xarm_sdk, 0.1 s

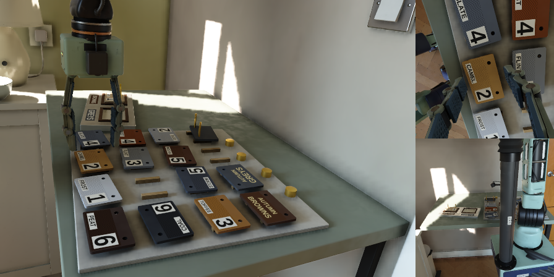R 336 24 61, 0 0 -100, 100 -5 0, 64. Base. Camera 195 -588 319, 50 78 -37, 86 -50 11
arm.set_servo_cartesian([335.8, 24.1, 61.1, 179.9, -0.1, 86.9])
arm.set_gripper_position(394)
base.move(0.0, 0.0, 0.0)

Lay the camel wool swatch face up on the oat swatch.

arm.set_servo_cartesian([331.3, 10.6, 56.3, 180.2, 0.5, 87.3])
